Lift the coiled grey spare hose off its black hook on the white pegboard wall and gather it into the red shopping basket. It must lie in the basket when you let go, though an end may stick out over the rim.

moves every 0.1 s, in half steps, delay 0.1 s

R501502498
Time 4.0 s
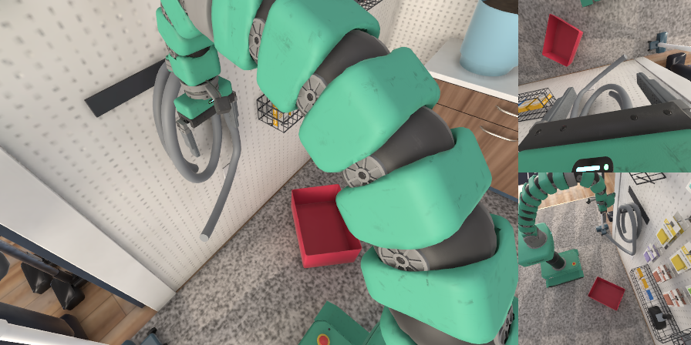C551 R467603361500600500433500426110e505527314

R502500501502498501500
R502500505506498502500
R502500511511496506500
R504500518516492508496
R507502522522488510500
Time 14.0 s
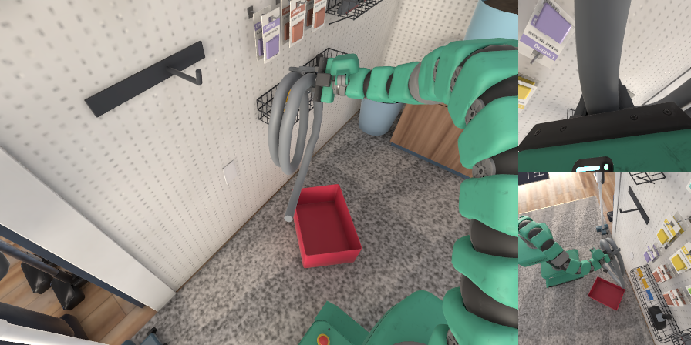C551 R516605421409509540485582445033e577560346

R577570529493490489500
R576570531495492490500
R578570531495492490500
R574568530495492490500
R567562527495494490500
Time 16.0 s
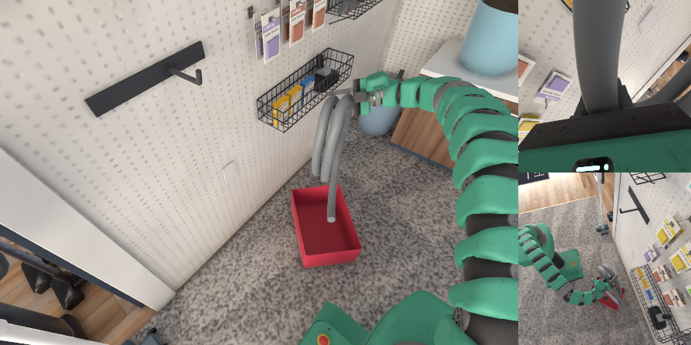C551 R547637434406526524506578438033e606597362

R503498499
R501504496e499496497
R501516496e499506497
R501526498e496518499
R503536499e498528499
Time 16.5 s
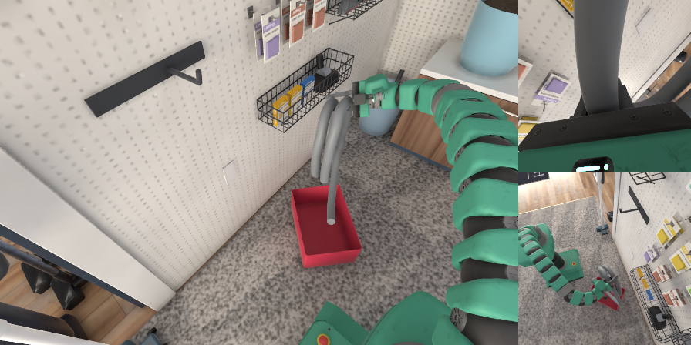C551 R547640434406526524506578438033e606600362

R503542499e500534500
R503540497e501532498
R501536498e499528497
R503530499e499524497
R503526499e499520497
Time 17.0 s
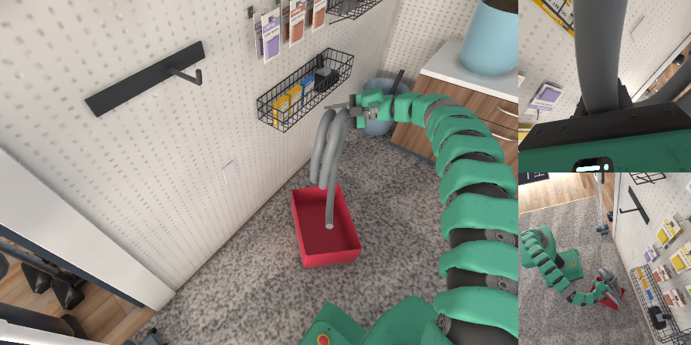C551 R547653435406526524506578438033e606613363

R501526496e499518497
R501526496e499518497
R503524499e499520497
R503530499e499526497
R501538498e497530497
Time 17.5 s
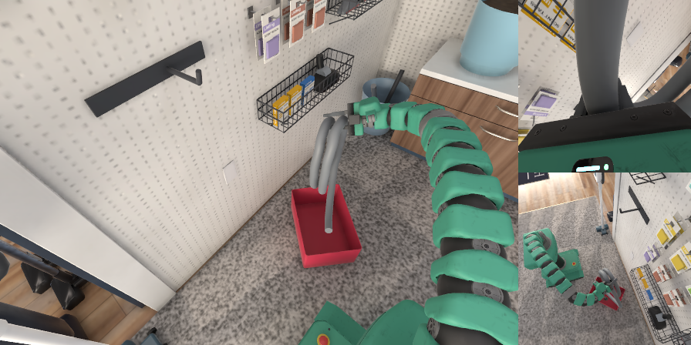C551 R547662435406526524506578437033e606622363

R501536498e497528497
R503532497e499526497
R503536497e499530497
R501542498e499534497
R501534498e499528497
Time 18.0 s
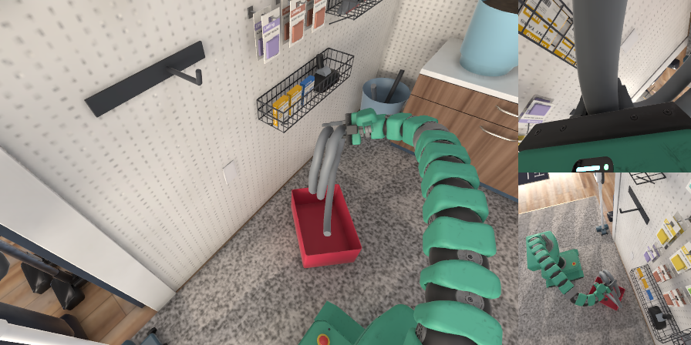C551 R547673434406526524506578437033e606633363

R503530499e499526497
R503534499e499528497
R501534498e499526497
R503530497e499522497
R503530497e499524497
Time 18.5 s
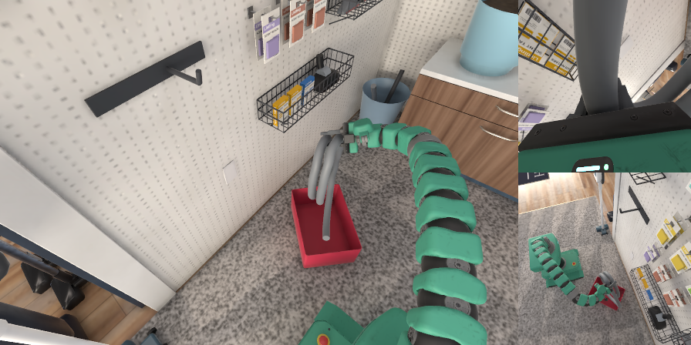C551 R547683434406526524506578438033e606643363

R501530498e499526497
R501522498e497518497
R503510499
hold
hold
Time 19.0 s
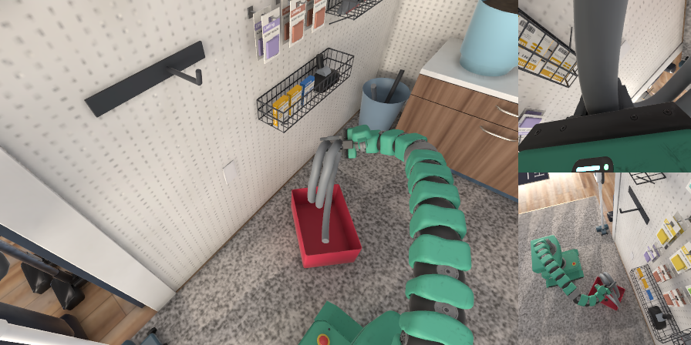C551 R547688435406526524506578438033e606649363

hold
hold
hold
hold
hold
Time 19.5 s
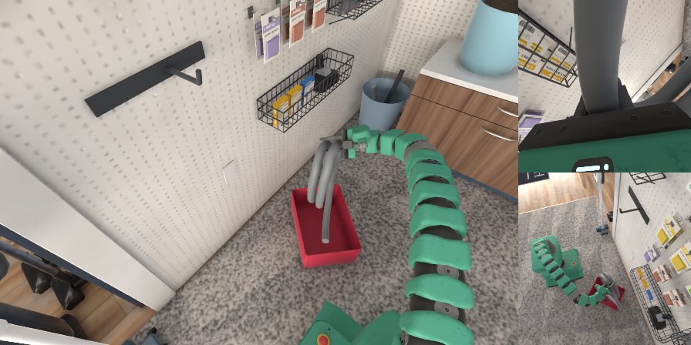C551 R547689435406526524506578437033e606649363

hold
hold
R501506496
R502518494
R503538491498502499500
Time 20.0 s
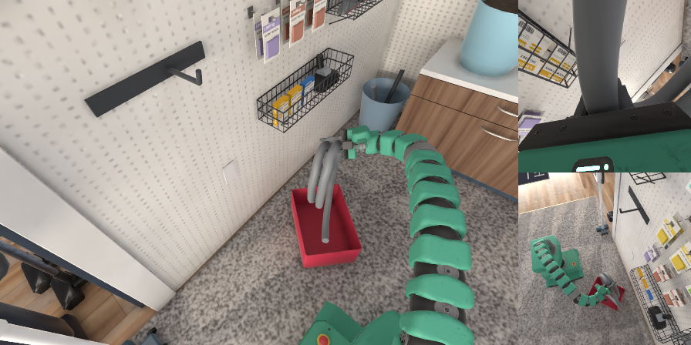C551 R547691434406526524506578438033e606650363

R504556489
R501576484
R498586480497500497500
R497592478
R495592477498500499500
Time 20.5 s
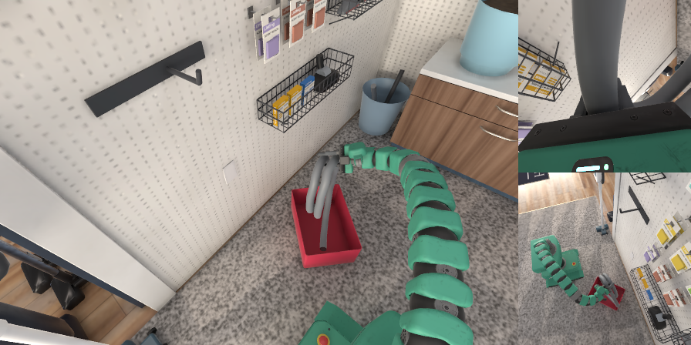C551 R547709431407526524505577437033e606659363

R497592478498502499500
R498590482496504499500
R498594487496504501500
R501594492496506501500e505578493
R505590491494506500500
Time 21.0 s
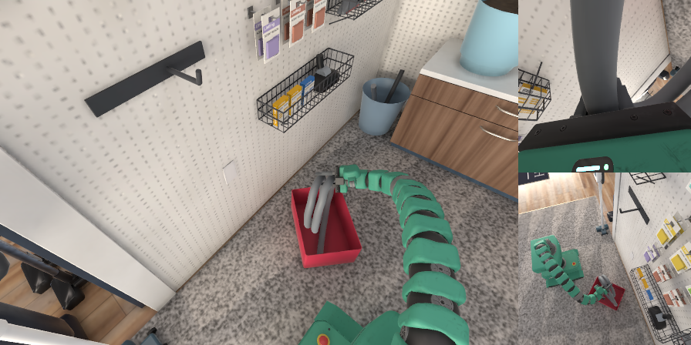C551 R546736426407525526502576435033e607679362

R508588488
R515582482493500495500
R521574476491496495500
R528566469491490490500
R534564463491486489500
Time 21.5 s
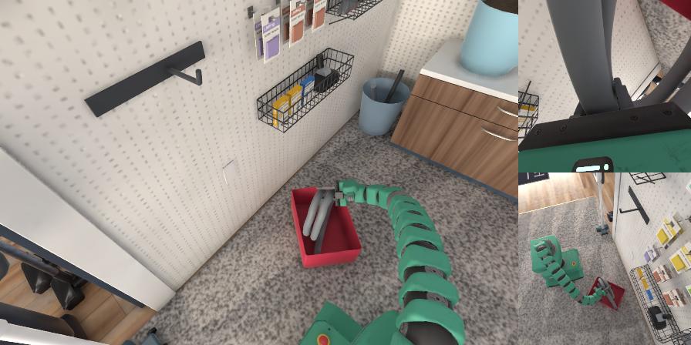C551 R550758422408530525506574433034e608699359

R542552459494482485500e509528499
R550552454495480484500e511528498
R550552454495478484500e512532496
R550556454496478482500e517534493
R550564454495480479500e515526494
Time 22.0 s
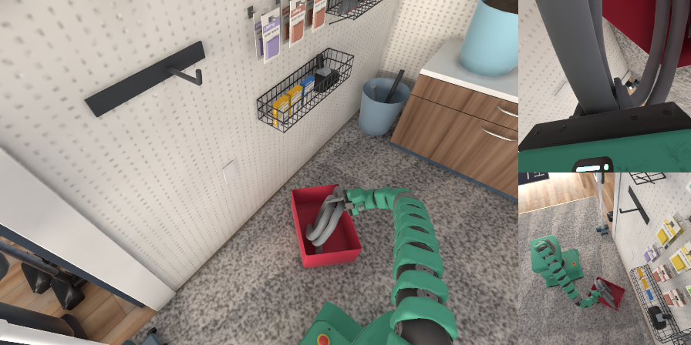C551 R562770410412547510531572438034e612702358

R549562458495482477500
R547566457496484473500
R542566459497486472500
R536572462500488470500
R533572467500490470500
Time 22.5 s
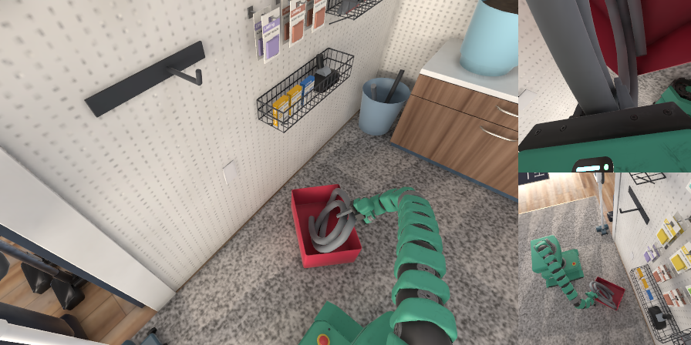C551 R576783398426567498558562447034e614698358

R522574472502492471500
R515574475502492471500
R511564481498492474500
R506560487497494478500
R501560492496496482500
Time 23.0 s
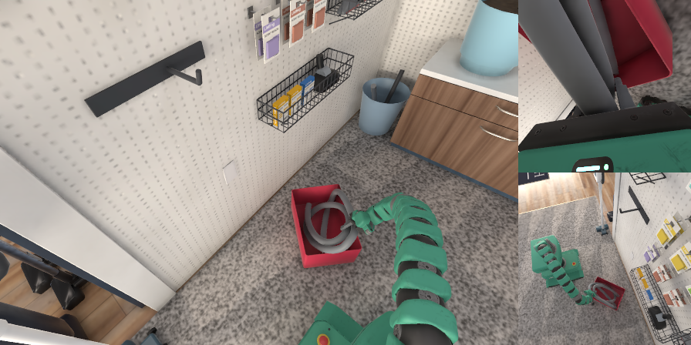C551 R582800392448586500578547458036e608694359

R498560495497496484500
R496558499496496486500
R494558500499498485500
R493554502501498485500
R492548504500498487500
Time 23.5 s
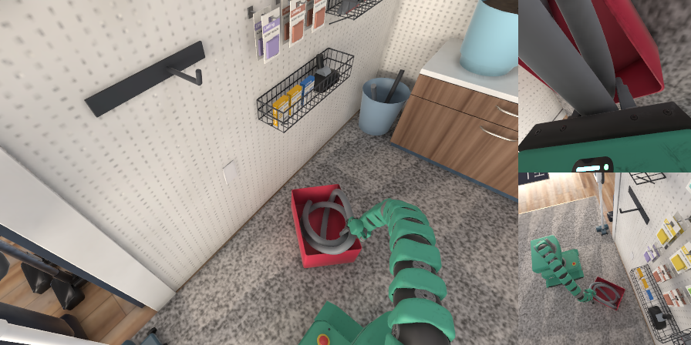C551 R583811390460591502583538459037e603699359

R492542506499498491500
R490532505498496495500
hold
R494514504494498500490
R493512502493498502490
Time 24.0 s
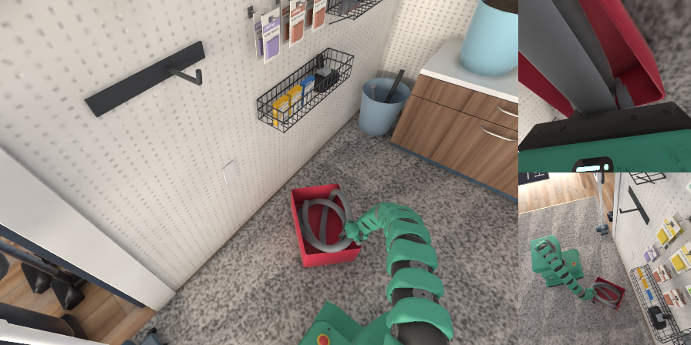C551 R583815391465594505586534461034e600701359

R493510502492498504490
hold
hold
hold
hold
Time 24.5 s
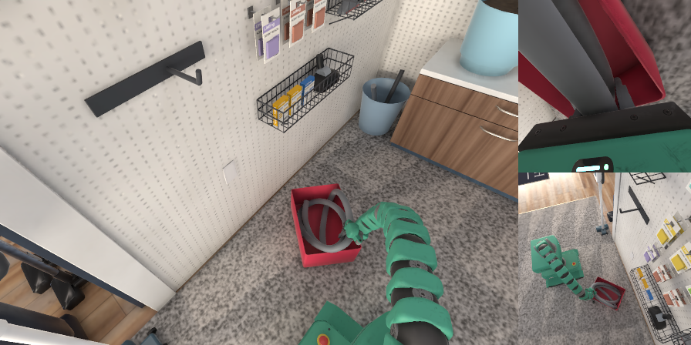C551 R583815391465594505586534461034e600701359

R493516502494498504530
R493514502
R493508502
R493502502
R495498502
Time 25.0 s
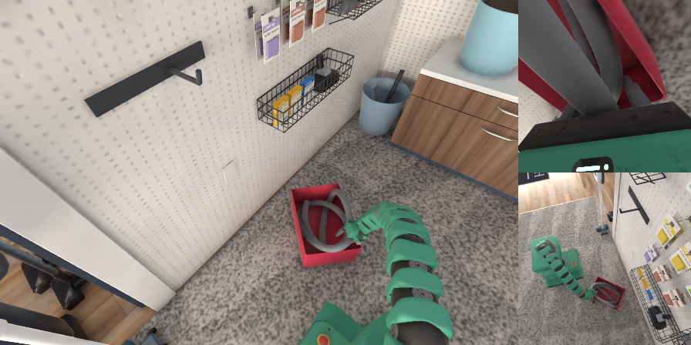C551 R583815391464593505585535461064e600701359

R495494502
R497482501
R500470500
R503456499
R503444497
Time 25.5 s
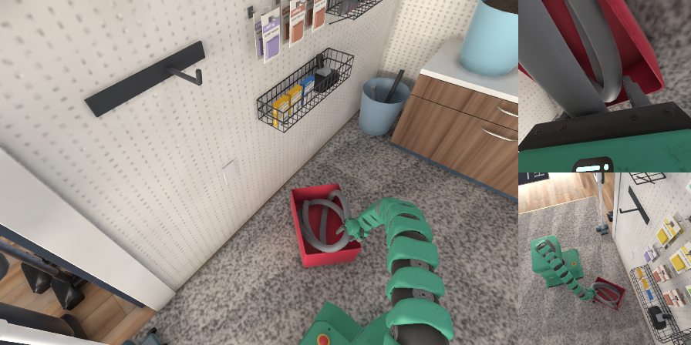C551 R582808391464593504585534461065e600696360

R508432501
R509426499
R507420498
R508414501
R510414497
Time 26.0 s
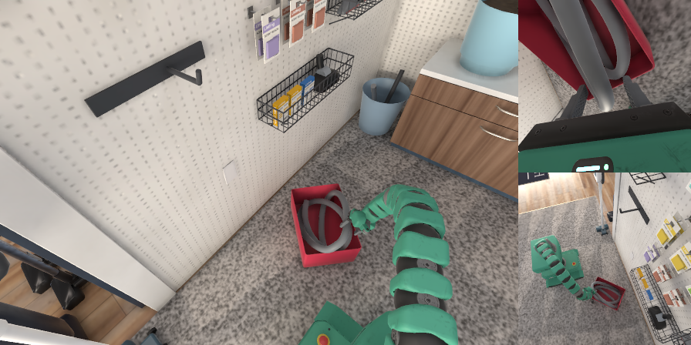C551 R584789391464593503585535461064e601677360

R511408498
R510416497
R510424497
R506450496
R503468497
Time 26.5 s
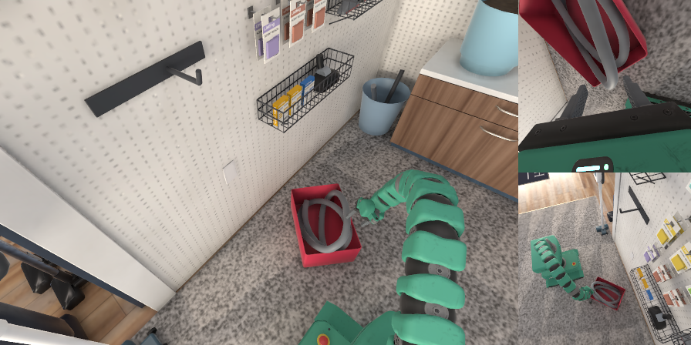C551 R587765391464593503585535461064e603653357

R501488496
hold
hold
hold
hold
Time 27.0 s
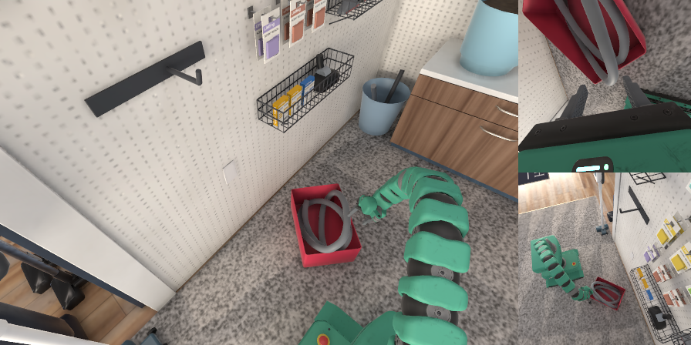C551 R587763390463593502585535461064e603652357

hold
R499504502
hold
hold
hold
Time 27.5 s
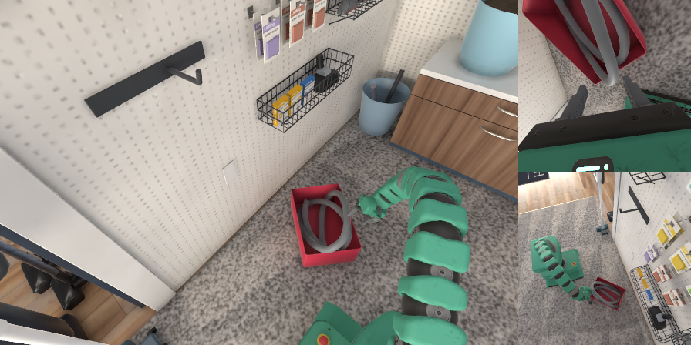C551 R587763390463593502585535461064e603652357

hold
hold
hold
hold
hold
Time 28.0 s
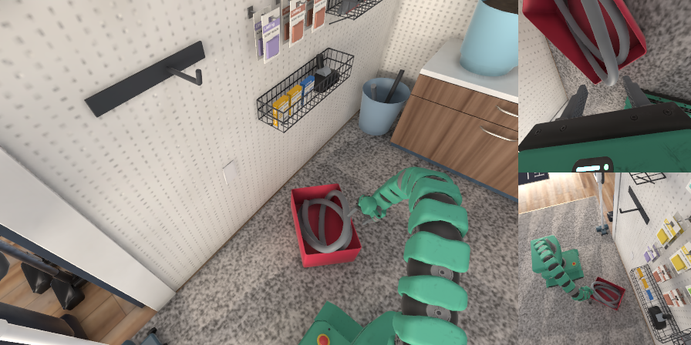C551 R587763390463593502585535461064e603652357

hold
hold
hold
hold
hold
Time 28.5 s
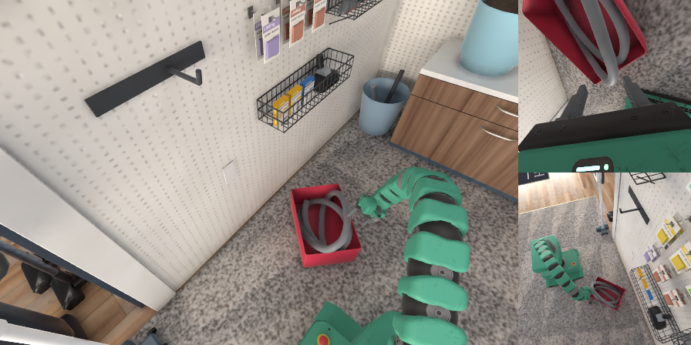C551 R587763390463593502585535461064e603652357

hold
hold
hold
hold
hold
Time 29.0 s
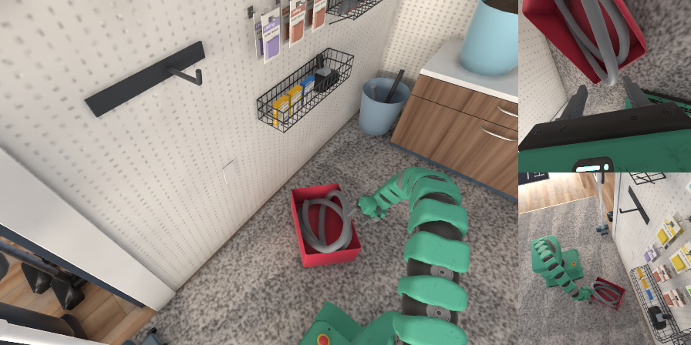C551 R587764390463593502585535461064e603652357

done
